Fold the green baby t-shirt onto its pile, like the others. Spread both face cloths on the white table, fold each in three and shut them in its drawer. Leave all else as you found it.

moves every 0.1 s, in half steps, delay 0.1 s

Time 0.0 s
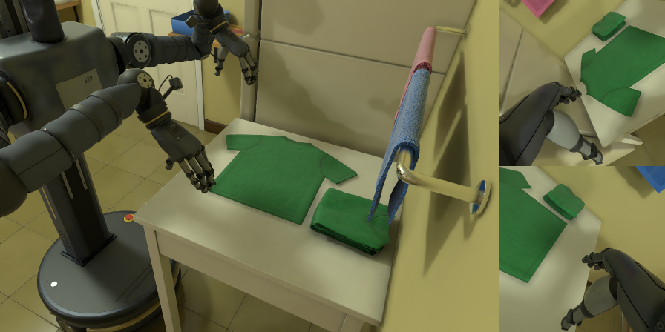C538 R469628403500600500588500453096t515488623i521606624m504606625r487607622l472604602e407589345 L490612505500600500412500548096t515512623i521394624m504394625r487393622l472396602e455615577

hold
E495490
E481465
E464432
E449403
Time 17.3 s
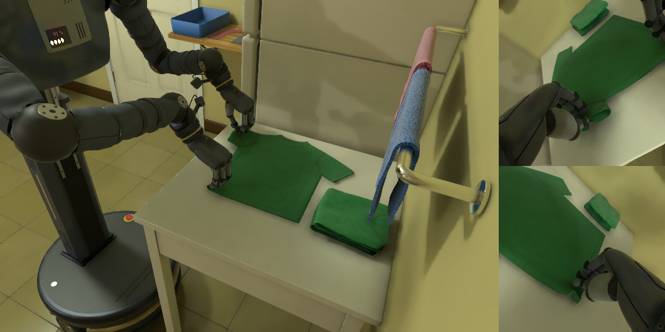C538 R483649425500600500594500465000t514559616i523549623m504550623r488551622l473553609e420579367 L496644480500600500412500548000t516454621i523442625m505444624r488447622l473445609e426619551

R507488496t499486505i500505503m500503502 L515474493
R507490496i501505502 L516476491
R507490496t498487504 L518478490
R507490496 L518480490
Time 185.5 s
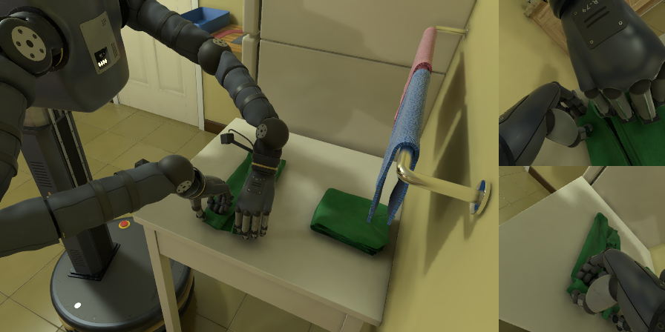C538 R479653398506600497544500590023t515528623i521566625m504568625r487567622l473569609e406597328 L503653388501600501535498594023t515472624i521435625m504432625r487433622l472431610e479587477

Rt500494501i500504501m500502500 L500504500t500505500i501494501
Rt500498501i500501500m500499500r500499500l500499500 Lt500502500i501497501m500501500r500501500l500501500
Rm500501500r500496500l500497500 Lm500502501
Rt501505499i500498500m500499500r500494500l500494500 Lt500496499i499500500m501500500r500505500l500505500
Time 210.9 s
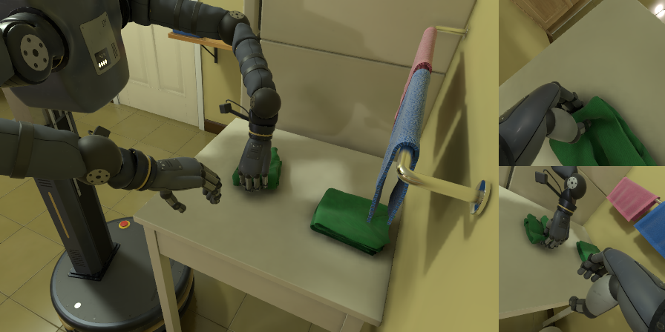C538 R476619374522596514582474550041t515519624i521575625m504575625r488576621l473577609e383543322 L505651428511594531532467589006t516462623i521441625m504440624r488444622l472442609e491575506

L501470494504502499500r500501500
L501468492504500499500
L503464492l501501500
L505462493r500501500
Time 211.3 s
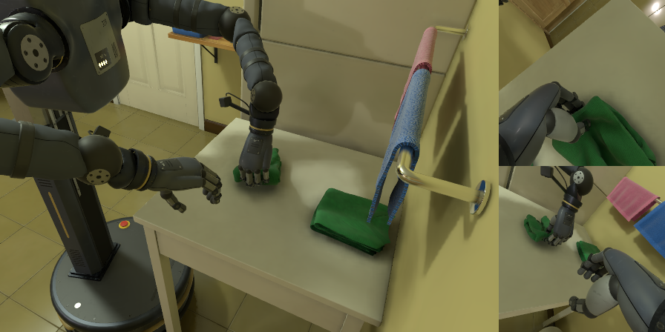C538 R476619374522596514582474550041t515519624i521575625m504575625r488576621l473577609e383543322 L506646427512593534533464587006t516461623i521441625m504440625r488444622l472442609e491573505

L505462491500498500500
L508460489e502474490
L508458487498498502500e501478492
L508458487496498501500e501482496
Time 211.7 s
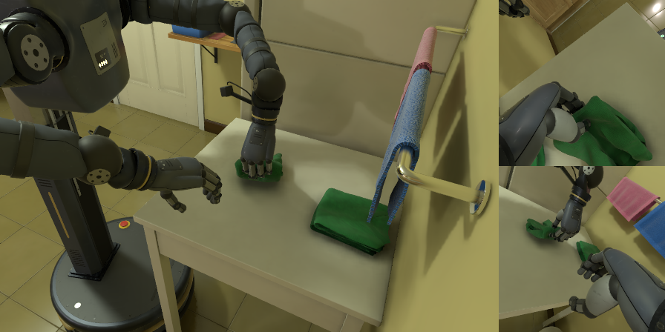C538 R476619374522596514582474550041t515519624i521575625m504575625r488576621l473577609e383543322 L507637425512593534532464588006t516461623i521441625m504440625r488444622l473443609e491568503

L508458487494498501500e500482498
L510456485496498501500
L513458484495496503500
L511460483493494503500
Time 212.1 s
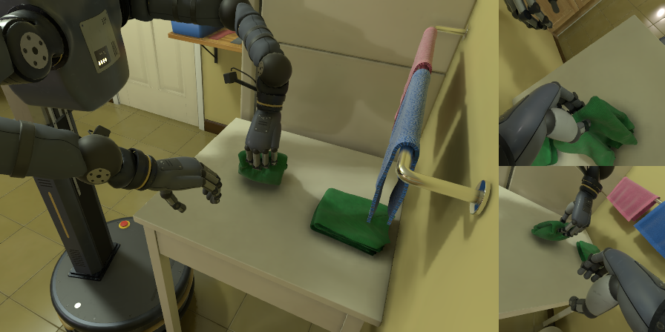C538 R476619374522597514582474550041t515519624i521575625m504575625r488576621l473577609e384542322 L509627421510595530531468590006t516461623i521441625m504440625r488444622l473443609e491563502

L511460483491494503500
L512460486490494502500
L512462486490494502500
L513464484492494501500i500510497
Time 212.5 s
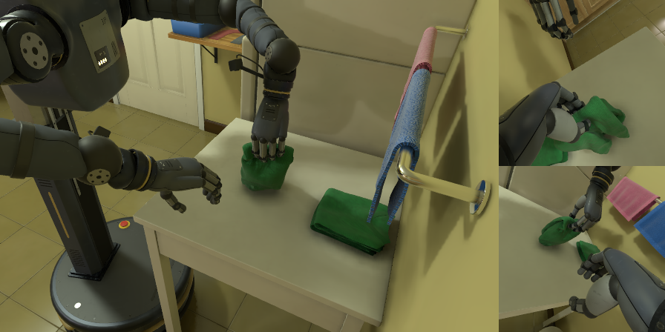C538 R476619373522597514582474550041t515519624i521575625m504575625r488576621l473577609e384542322 L512618417507597524527475593006t516461623i521441625m504440625r488444622l473443609e491561502

L511468483492496501500m500505498
L511468483491496503500
Re500500502 L510472485491496503500t501486495r500501499e499486494
L508474487494496501500
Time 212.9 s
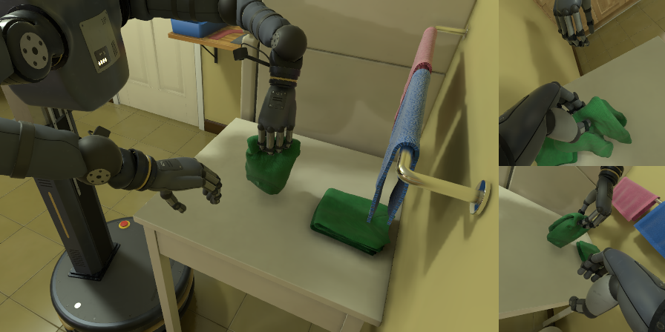C538 R476619373522596514582474550041t515519624i521575625m504575625r488576621l473577609e384542322 L514611413504598518524481595005t516461623i521441625m504440625r488444622l473443609e491559500

L508478489494496501500
L508480489494496501500r500501500l500501500
L505486493
hold
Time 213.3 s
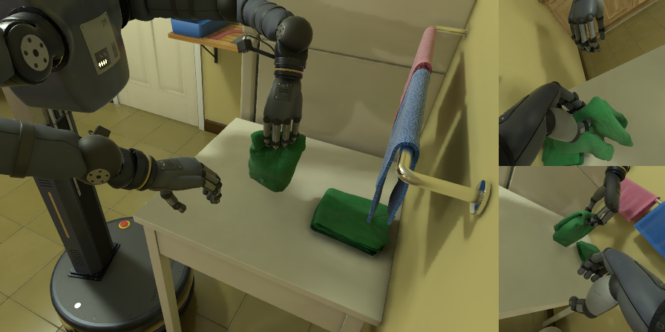C538 R476619374522596514582474550041t515519624i521575625m504575625r488576621l473577609e383542322 L516607411503599514522486597005t516461623i522441625m504440625r488445622l473444609e491558499

hold
hold
Lr500501500
L500500500
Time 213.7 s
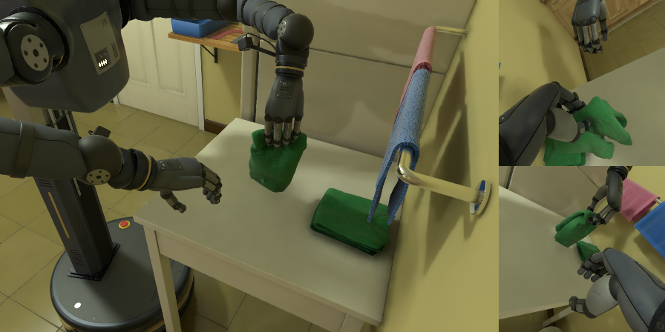C538 R476619373522596514582474550041t515519624i521575625m504575625r488576621l473577609e384542322 L516606411503599514522486597005t516461623i522441625m504440625r488445622l473444609e491558499

hold
hold
hold
hold
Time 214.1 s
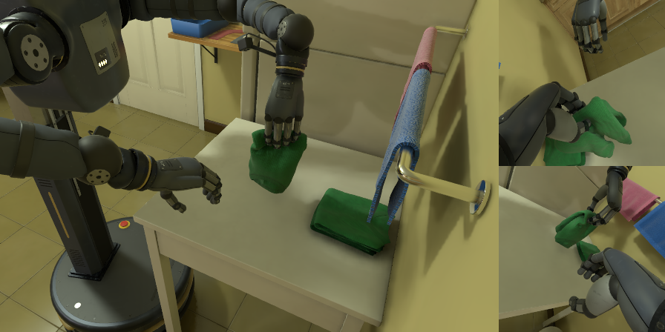C538 R476619373522596514582474550041t515519624i521575625m504575625r488576621l473577609e384542322 L516606410503599514522486597005t516461623i522441625m504440625r488445622l473444609e491558499

hold
L505498495496496499500
L510494487492492497500
L514494486490492496500
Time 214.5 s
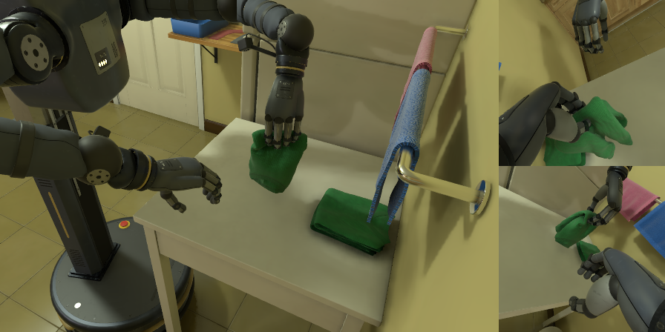C538 R476619373522596514582474550041t515519624i521575625m504575625r488576621l473577609e384542322 L517606409503599512519488597005t516461623i522441625m504440625r488445622l473444609e491558499

L515494484491492495500
L515494484491490495500
L515492482489490494500
L517492482489488494500
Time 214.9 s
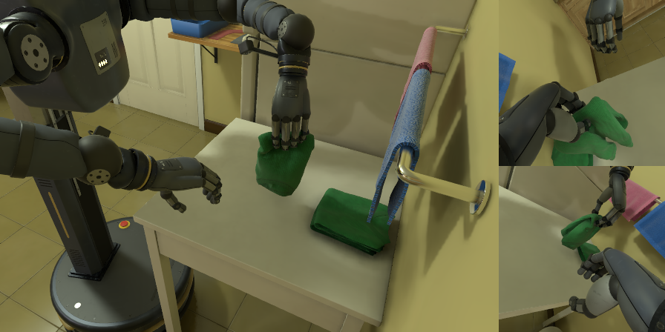C538 R476619374522596514582474550041t515519624i521575625m504575625r488576621l473577609e384542322 L520605406506600506513493599005t516461623i522441625m504440625r488445622l473444609e491558499

L519494483489488494500
L519494481487488494500
L519492481485486494500
L521492483485486494500
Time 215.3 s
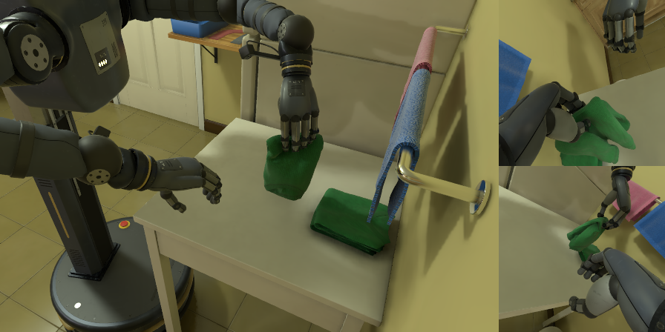C538 R476619373522596514582474550041t515519624i521575625m504575625r488576621l473577609e384542322 L524603401510599497503503600005t516461623i522441625m504440625r488445622l473444609e491559500

L523494483485486492500
L523494483485486492500
L523494483485484492500e502498502
L523496483483484491500e501496506
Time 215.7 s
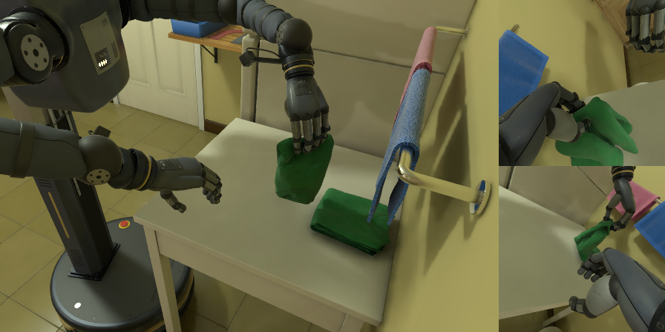C538 R476619374522596514582474550041t515519624i521575625m504575625r488576621l473577609e384542322 L530602397517598487493514599005t516461623i522441625m504440625r488445622l473444609e491560500

L523494483483484491500
L525494486483482491500
L525494486483482491500
L522498489483484491500
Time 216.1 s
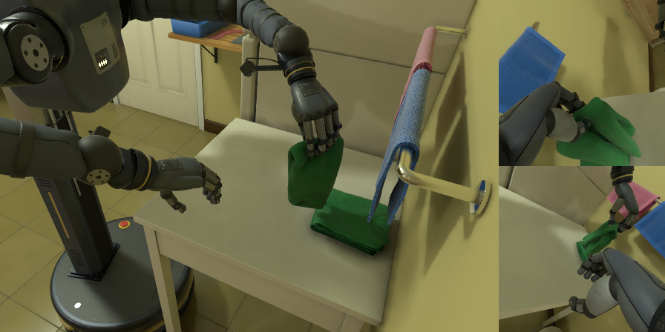C538 R476619374522596514582474550041t515519624i521575625m504575625r488576621l473577609e384542322 L535600393525594478481527594005t516461623i522441625m504440625r488445622l473444609e491559501

L518498491481484491500
L517500495481482491500
L517498497481482491500
L517500497481482491500
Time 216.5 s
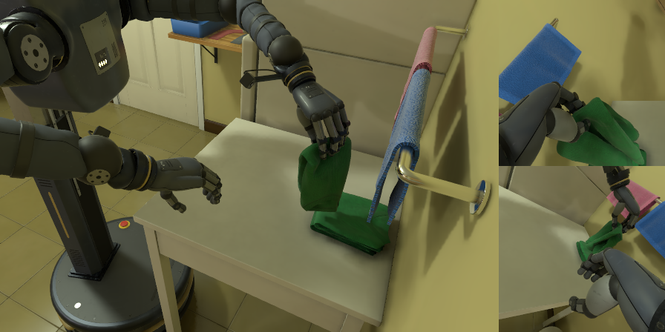C538 R476619373522596514582474550041t515519624i521575625m504575625r488576621l473577609e383542322 L539600391534589470473540588005t516461623i522441625m504440625r488445622l473444609e491560502

L514500498481482491500
L516500500483482491500
L514500502483482491500
L514502504481482491500
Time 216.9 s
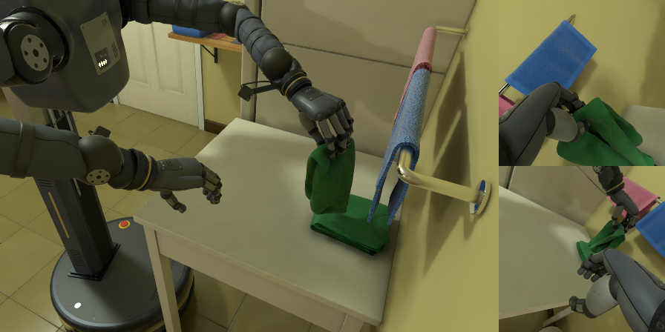C538 R476619373522597514582474550041t515519624i521575625m504575625r488576621l473577609e383542322 L543600390544582463464554576005t515461623i522441625m504440625r488445622l473444609e491574504

L514502504481482491500
L513502506483484491500
L511502508485484490500
L511500510483484489500
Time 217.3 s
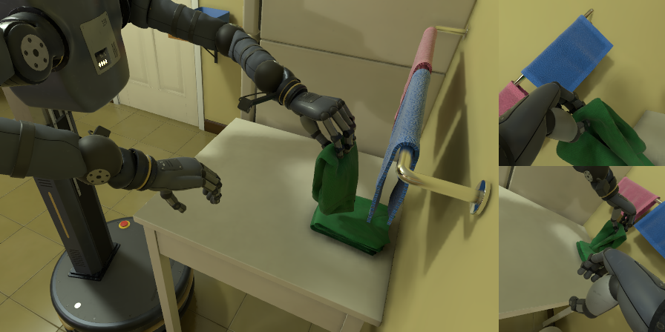C538 R476619373522596514582474550041t515519624i521575625m504575625r488576621l473577609e383542322 L547600391554573459459566563005t515460623i522441625m504440625r488445622l473444609e487589503

L509500509483484491500e479550493
L509502509485484492500
L511502510485484492500
L511504510485486492500
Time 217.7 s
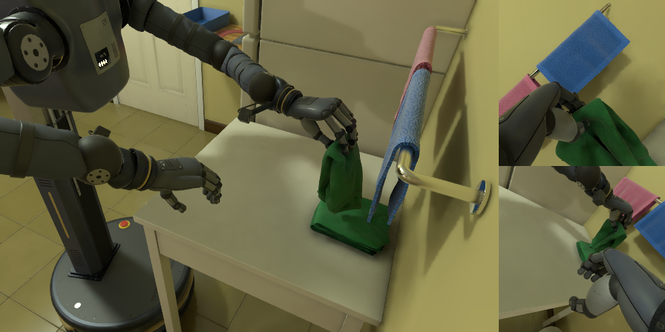C538 R476619374522596514582474550041t515519624i521575625m504575625r488576621l473577609e384542322 L549600393563565457456575549005t515460623i522441625m504440625r488445622l473444609e482599502

L509502509487486492500
L508502511487486494500
L510502512487488494500
L508502511489488494500
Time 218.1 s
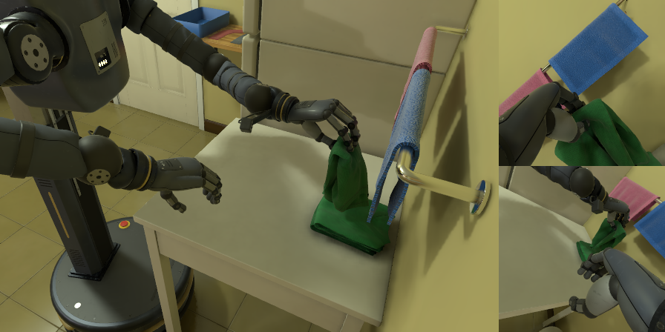C538 R476619373522596514582474550041t515519624i521575625m504575625r488576621l473577609e384542322 L552600395571557458456582536005t515460623i522441625m504440625r488445622l473444609e477607499

L506502511489490494500
L508502513491490495500e489514494
L508502511491490495500e494506497
L507500509491490495500e498502498
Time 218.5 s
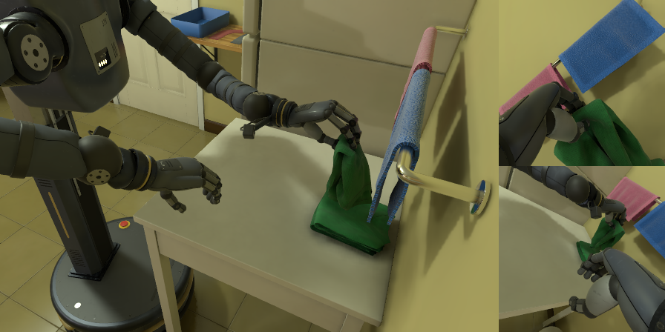C538 R476619373522596514582474550041t515519624i521575625m504575625r488576621l473577609e384542322 L553600398575552459456586528005t515460623i522441625m504440625r488445622l473444609e474610498

L505502509492492497500e498502500
L503500507496496497500
hold
hold
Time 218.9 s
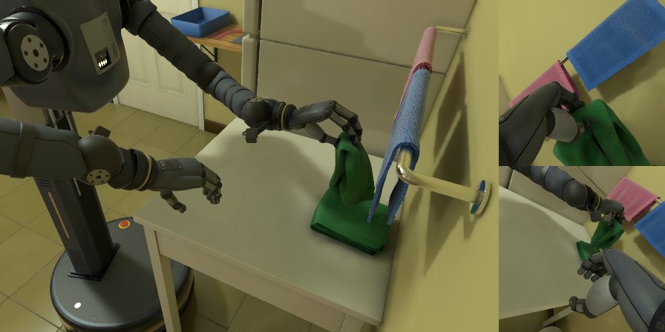C538 R476619373522596514582474550041t515519624i521575625m504575625r488576621l473577609e384542322 L555600400579547461458588521005t515460623i522441625m504440625r488445622l473444609e474611497

hold
hold
hold
hold
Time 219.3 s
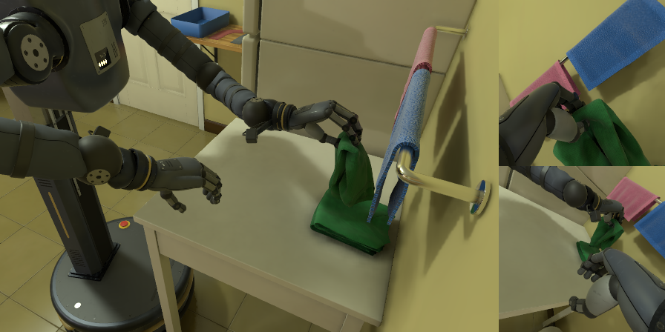C538 R476619373522596514582474550041t515519624i521575625m504575625r488576621l473577609e384542322 L555600400579547461458588521005t515460623i522441625m504440625r488445622l473444609e474611497

hold
hold
hold
hold
hold
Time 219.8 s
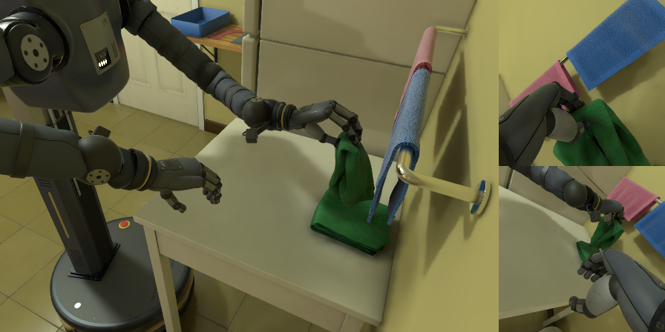C538 R476619373522596514582474550041t515519624i521575625m504575625r488576621l473577609e384542322 L555600400579547461458588521005t515460623i522441625m504440625r488445622l473444609e474611497

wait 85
L500500502
R498500500 L501500504 B500500497
R496500497 L503500509500498500500 B500500494
R493498493500502500500 L502498510 B500500490
R491498491 L504498515498498500500 B500500487
R489500492500502500500 L505498519498496500500 B500500484
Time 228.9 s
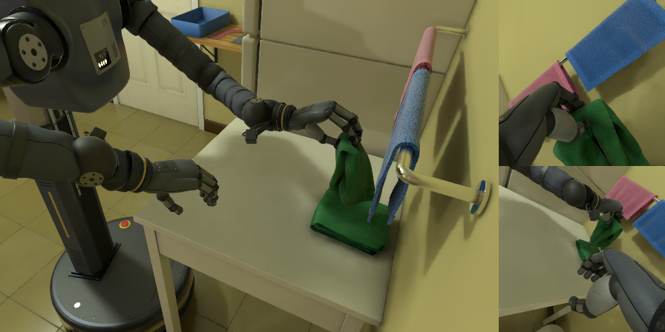C538 R473619370523597513584474548041t515519624i521575625m504575625r488576621l473577609e378541323 L554600398579547460458588521005t515460623i522441625m504440625r488445622l473444609e475611496

R491500493500502500500 L509500525500494500500 B500500482
R493500493500502500500 L512500534500494500500 B500500480
R494500495500502500500 L514500540500494500500 B500500479
R494500497500502500500 L514498543500492500500e505502531 B500500479
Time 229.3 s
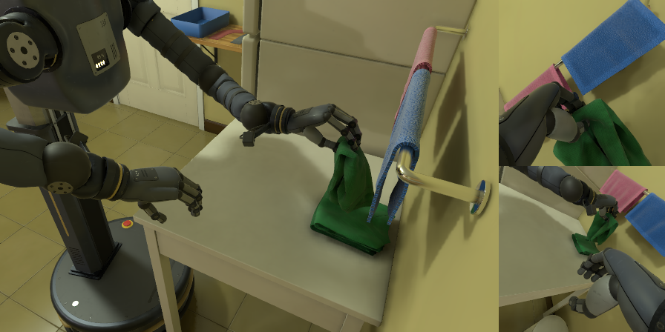C538 R467619365524596512587474543041t515519624i521575625m504575625r488576621l473577609e371540324 L553600395578547459458588522005t515460623i522441625m504440625r488445622l473444609e476612495

R496500498 L517500545500492500500 B500500478
R498500498 L518500547500492500500 B500500478
L516500547500492500500 B500500479
R500500502 L517498546500492500500 B500500481
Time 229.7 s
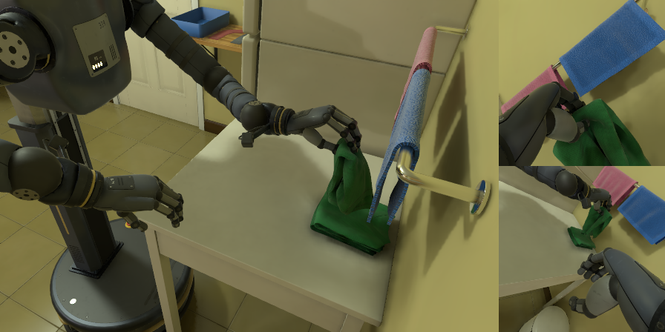C538 R459619358525596510590474535041t515519624i521575625m504575625r488576621l473577609e359540326 L553600393577547458458588522005t515460623i522441625m504440625r488445622l473444609e480613496

R504500504 L518500548500492500500 B500500483
R506500504 L516500544500492500500e504500530 B500500485
R508498504500498500500e504510496 L515500538500492500500 B500500488
R508498506e502514496 L511498532500494498500 B500500491
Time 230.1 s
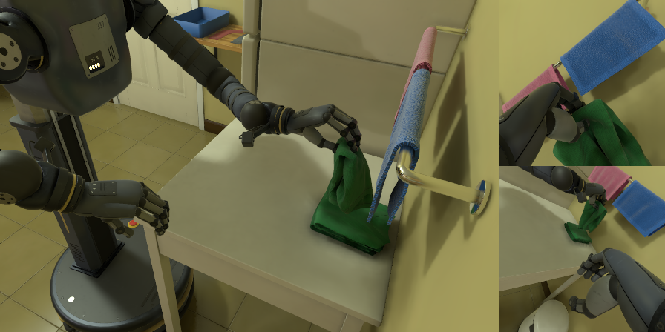C538 R455619355525596508591474531041t515519624i521575625m504575625r488576621l473577609e354540326 L553600395578547459458588522005t515460623i522441625m504440625r488445622l473444609e482614497

R508500506500498500500e508510496 L509500528500496500500 B500500495
R508500508500496500500 L507500522500496500500
R510500507 L507500520
R508500506500498500500 L505500514500498500500
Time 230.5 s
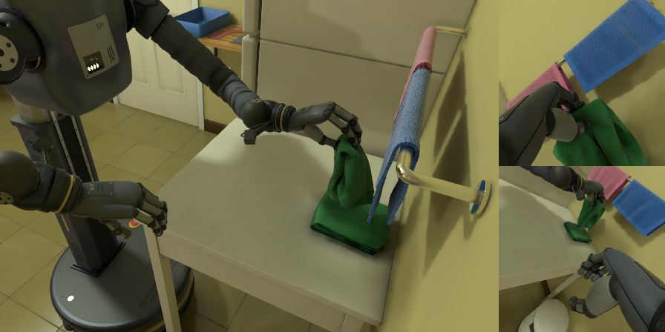C538 R455619356525596509591474531041t515519624i521575625m504575625r488576621l473577609e353542326 L554600398579547460458588521005t515460623i522441625m504440625r488445622l473444609e483614499

R504500504 L502498508
hold
hold
hold
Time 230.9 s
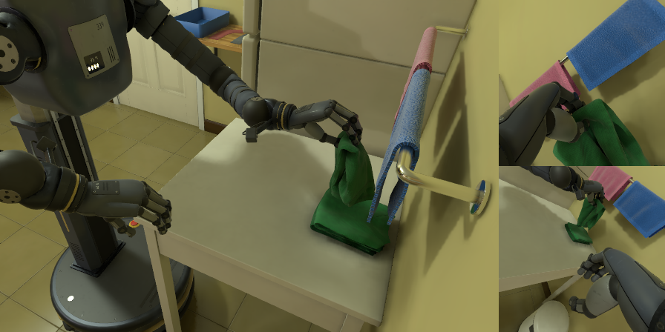C538 R456619356525596509591474532041t515519624i521575625m504575625r488576621l473577609e354543325 L555600400579547461457588521005t515460623i522441625m504440625r488445622l473444609e483614501

hold
hold
hold
hold
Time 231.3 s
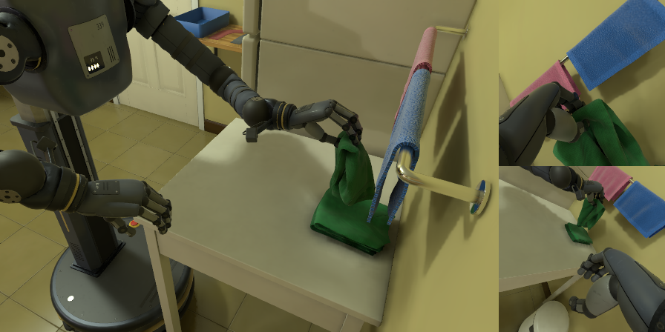C538 R456619356525596509591474532041t515519624i521575625m504575625r488576621l473577609e354543325 L555600400579547461457588521005t515460623i522441625m504440625r488445622l473444609e483614501

hold
hold
hold
hold
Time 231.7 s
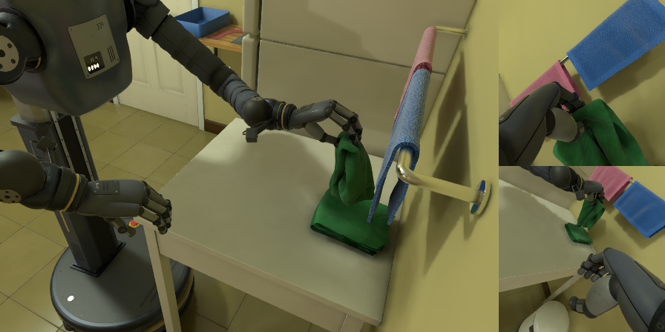C538 R456619356525596509591474532041t515519624i521575625m504575625r488576621l473577609e354543325 L555600400579547461457588521005t515460623i522441625m504440625r488445622l473444609e483614501

L506498500500500498500
L514498497498500496500
L518498497498500494500
L520498497498500494500
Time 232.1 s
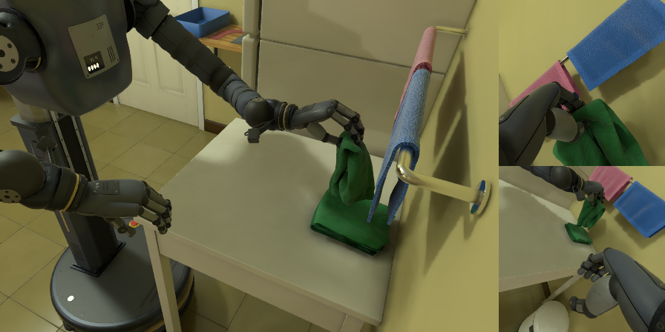C538 R456619356525596509591474532041t515519624i521575625m504575625r488576621l473577609e354543325 L556600400580546461459589520005t515460623i522441625m504440625r488445622l473444609e483614500

L522498495496500494500
L526498495496500494500
L528498495496500492500
L530498496495500490500
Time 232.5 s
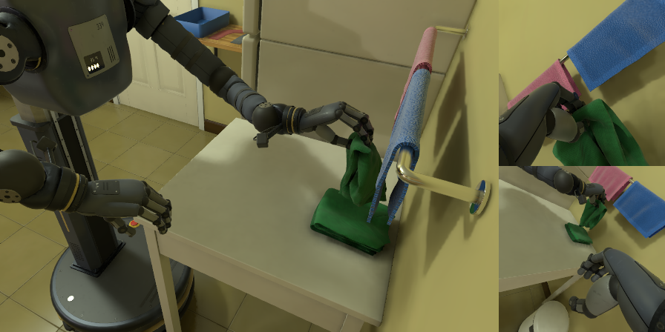C538 R456619356525596509591474532041t515519624i521575625m504575625r488576621l473577609e354543325 L562599398582541460463591518005t515460623i522441625m504440625r488445622l473444609e483613496

L530500494496500492500
L530502494496500492500
L532502494495500490500
L532502496495500490500
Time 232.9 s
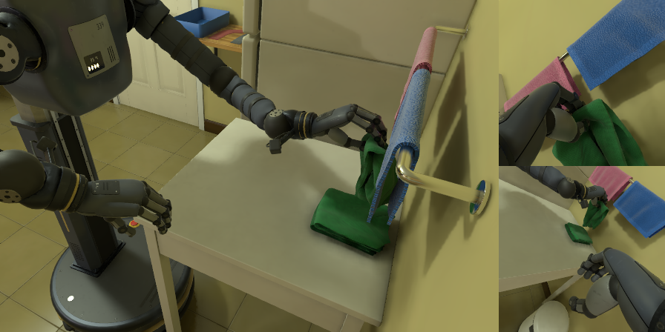C538 R456619356525596509591474532041t515519624i521575625m504575625r488576621l473577609e354543325 L569600397584534458469594515005t515460623i522441625m504440625r488445622l473444609e484611492

L532504496498500492500
L530506494498500492500
L526508493496500494500
L522510493496500494500
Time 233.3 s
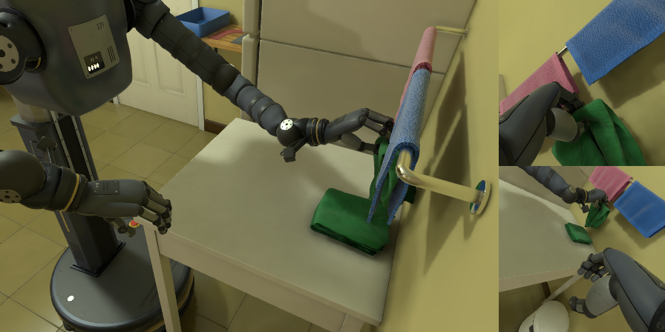C538 R456619356525596509591474532041t515519624i521575625m504575625r488576621l473577609e354543325 L576600396586528457475596513005t515460623i522441625m504440625r488445622l473444609e486606487

L518512493
L514514493498498498500
L510516493
L508512496500500498500
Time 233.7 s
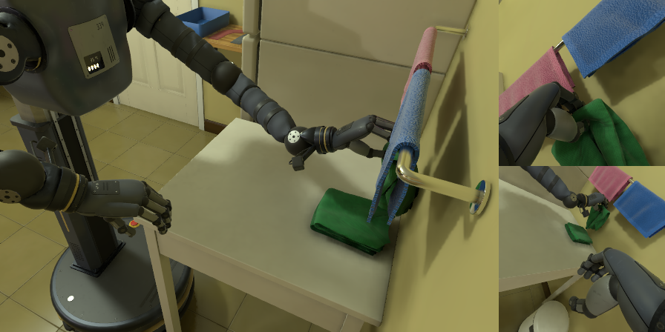C538 R456619356525596509591474532041t515519624i521575625m504575625r488576621l473577609e354543325 L580603394587525457477597511005t515460623i522441625m503440625r488445622l473444609e486604482

L506506498
L502502502
hold
hold
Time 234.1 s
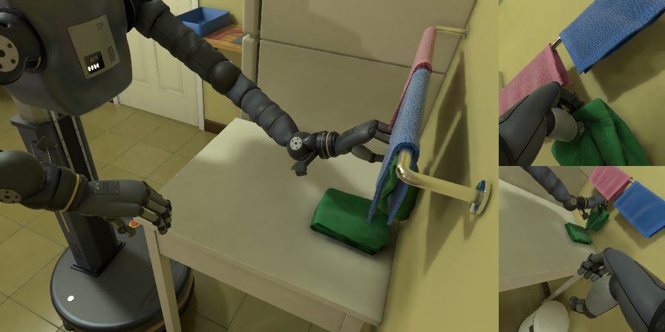C538 R456619356525596509591474532041t515519624i521575625m504575625r488576621l473577609e354543325 L581605393587524457478597511005t515460623i522441625m503440625r488445622l473444609e486602480

L500500500
hold
hold
hold
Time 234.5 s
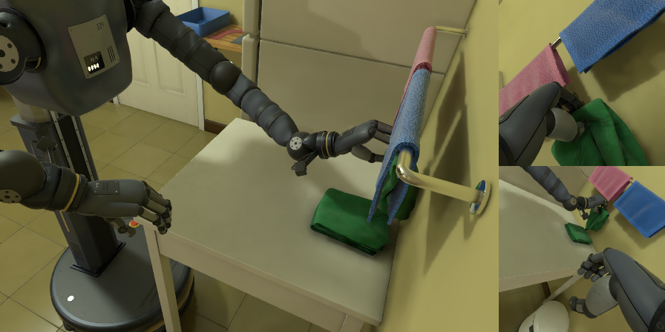C538 R456619356525596509591474532041t515519624i521575625m504575625r488576621l473577609e354543325 L581605393587524457478597511005t515460623i522441625m503440625r488445622l473444609e486602480

hold
hold
hold
hold
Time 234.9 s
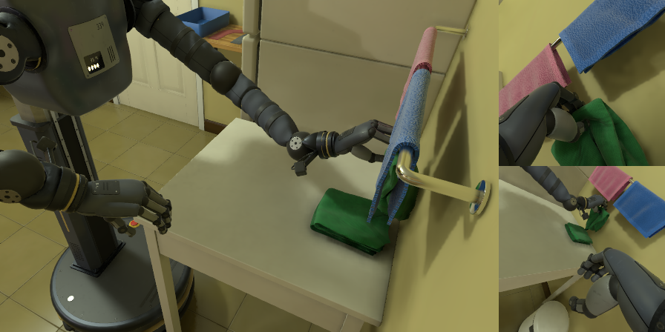C538 R456619356525596509591474532041t515519624i521575625m504575625r488576621l473577609e354543325 L581605393587524457478597511005t515460623i522441625m503440625r488445622l473444609e486602480

hold
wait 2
L496506494
L489512489
L487514485
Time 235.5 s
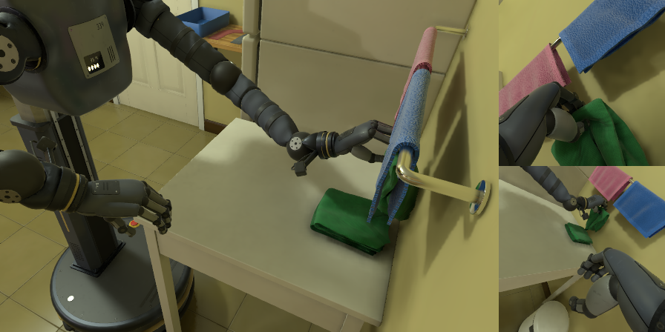C538 R456619357525596509591474532041t515519624i521575625m504575625r488576621l473577609e354543325 L580606393587524457478597511005t515460623i522441625m503440625r488445622l473444609e486603478

L487514485
L487512485
L485512487
L483512485e497496488
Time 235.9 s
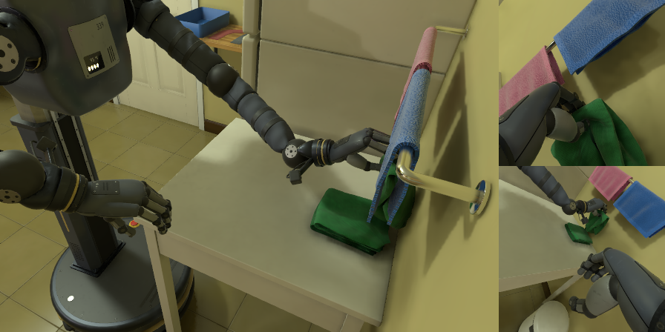C538 R456619356525596509591474532041t515519624i521575625m504575625r488576621l473577609e354543325 L577609389587524457478597511005t515460623i522441625m503440625r488445622l473444609e484603475

L483512485e497494488
L483508487e496498492
L482510491e498506498
L482510495e498506504
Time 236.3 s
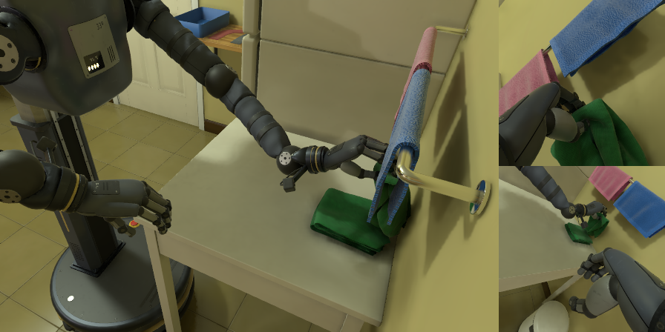C538 R456619356525596509591474532041t515519624i521575625m504575625r488576621l473577609e354543325 L574611386587524457478597511005t515460623i522441625m503440625r488445622l473444609e483602474

L484510501e501508510
L482510503
L478510505500500502500
L478508507
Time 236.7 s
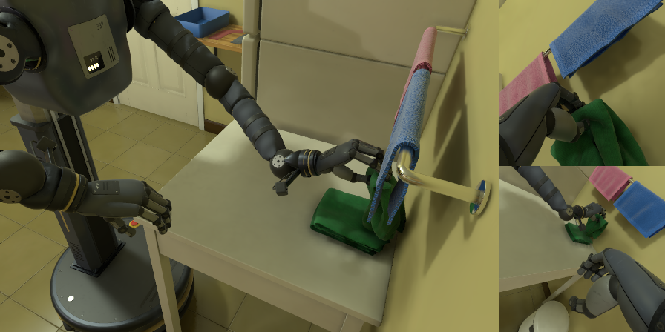C538 R456619356525596509591474532041t515519624i521575625m504575625r488576621l473577609e354543325 L570614386587525457478597511005t515460623i522441625m503440625r488445622l473444609e483606477

L478508509
L481508511
L481510511
L482512509502500502500
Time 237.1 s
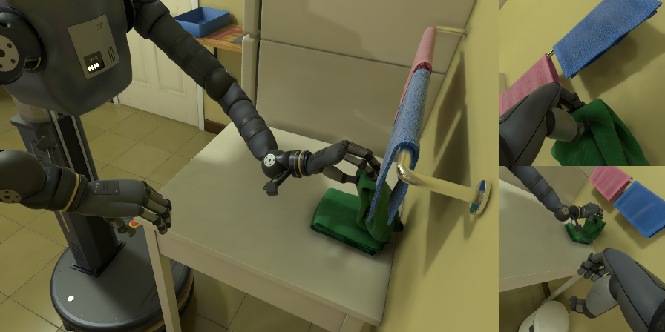C538 R456619356525596509591474532041t515519624i521575625m504575625r488576621l473577609e354543325 L565615388587525457477597511005t515460623i522441625m503440625r488445622l473444609e482609481

L482512509
L482512509
L483512511
L482512509
